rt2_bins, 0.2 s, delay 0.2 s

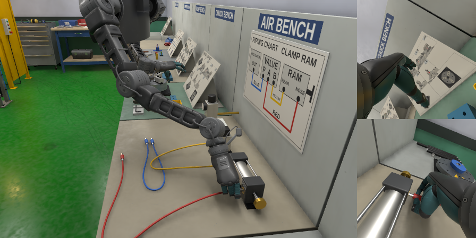R 663 -475 882, 25 11 -96, 40 -91 0, 1, tips 17 34 106, 19 57 108, 7 44 63, -10 42 56. L 170 259 1023, 25 65 -71, -75 -34 -57, 96, tips 15 12 123, 21 -106 124, 4 -106 125, -13 -107 122. Base. Camera 710 -1111 1445, -32 84 -44, 93 36 1

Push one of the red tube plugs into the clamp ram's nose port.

0 127 128 128 128 128 128 255 128 128 128 128 128 128 128 128 128 128 128 128 128 128 128 128 128 128 0 128 128 128 128 128 128 128 128 128 128 128 128 128 128 128
